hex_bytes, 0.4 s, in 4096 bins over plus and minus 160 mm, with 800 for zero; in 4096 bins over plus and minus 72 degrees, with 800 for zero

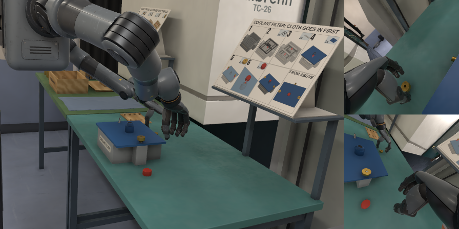R 36 400 1163, 0 100 -1, 46 0 89, 36, tips 17 21 124, 26 72 124, 6 73 125, -15 73 121. L -22 523 1572, 0 100 0, -99 0 -12, 54, tips 17 -11 124, 27 -82 125, 6 -82 125, -16 -82 121. Base. Camera 1366, 3 28 96, 99 -10 0

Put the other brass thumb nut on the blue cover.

800800800800800800A058008008008008008008008008008008008007F97FF81380080080080F7FE7C180080083A8028008497FD7FC843800800800800
